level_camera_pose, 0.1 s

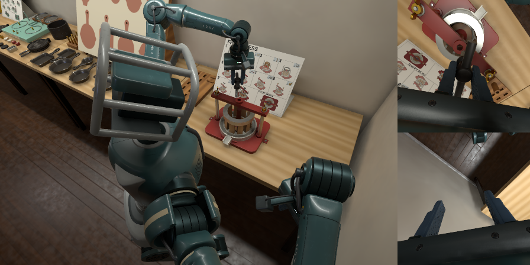R 169 540 170, 0 100 1, -29 -1 96, 69. L 111 598 758, 0 100 1, -100 0 5, 25. Base. Camera 896, -6 77 64, 100 8 0
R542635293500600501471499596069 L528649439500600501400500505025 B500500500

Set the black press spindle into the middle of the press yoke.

R542635292 L528649439500600501400500505000
